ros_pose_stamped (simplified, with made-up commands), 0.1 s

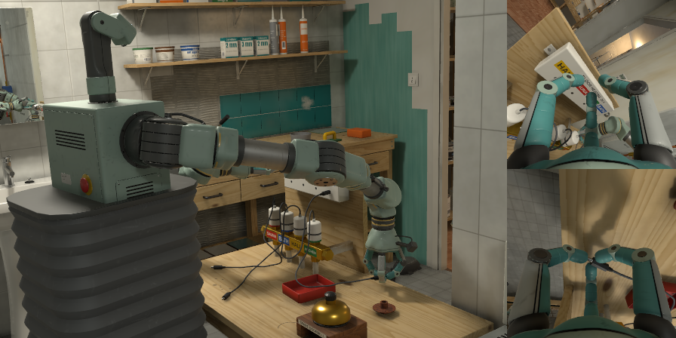R 610 -364 23, 0 0 -100, -86 51 0, 12, tips 0 -15 131, 13 7 131, -12 6 131. L 588 23 321, 95 -31 0, 0 0 100, 26, tips 0 21 147, 18 -11 147, -18 -11 147. Base. Camera -637 -1254 662, 65 73 -20, 74 -67 -6
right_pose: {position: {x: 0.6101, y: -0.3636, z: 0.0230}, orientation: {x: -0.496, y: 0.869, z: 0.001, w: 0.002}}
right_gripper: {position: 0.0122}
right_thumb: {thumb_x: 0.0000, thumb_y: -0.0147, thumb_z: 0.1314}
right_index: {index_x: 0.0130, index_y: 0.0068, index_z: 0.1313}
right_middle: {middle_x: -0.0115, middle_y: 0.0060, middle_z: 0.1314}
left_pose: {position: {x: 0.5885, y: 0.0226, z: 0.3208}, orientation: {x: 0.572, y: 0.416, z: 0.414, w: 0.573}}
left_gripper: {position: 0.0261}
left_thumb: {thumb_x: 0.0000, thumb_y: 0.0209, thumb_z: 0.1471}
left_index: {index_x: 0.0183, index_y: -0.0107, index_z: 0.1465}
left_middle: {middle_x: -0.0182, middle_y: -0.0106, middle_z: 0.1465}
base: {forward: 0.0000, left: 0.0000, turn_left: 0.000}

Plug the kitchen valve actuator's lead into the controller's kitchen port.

right_pose: {position: {x: 0.5955, y: -0.3580, z: 0.0891}, orientation: {x: -0.496, y: 0.869, z: -0.002, w: 0.003}}
right_gripper: {position: 0.0000}
right_thumb: {thumb_x: 0.0000, thumb_y: -0.0117, thumb_z: 0.1298}
right_index: {index_x: 0.0073, index_y: 0.0039, index_z: 0.1278}
right_middle: {middle_x: -0.0065, middle_y: 0.0040, middle_z: 0.1284}
left_pose: {position: {x: 0.5882, y: 0.0228, z: 0.3209}, orientation: {x: 0.572, y: 0.416, z: 0.414, w: 0.573}}
left_gripper: {position: 0.0265}
left_thumb: {thumb_x: 0.0000, thumb_y: 0.0213, thumb_z: 0.1470}
left_index: {index_x: 0.0179, index_y: -0.0106, index_z: 0.1464}
left_middle: {middle_x: -0.0183, middle_y: -0.0107, middle_z: 0.1465}
base: {forward: 0.0001, left: 0.0000, turn_left: 0.000}
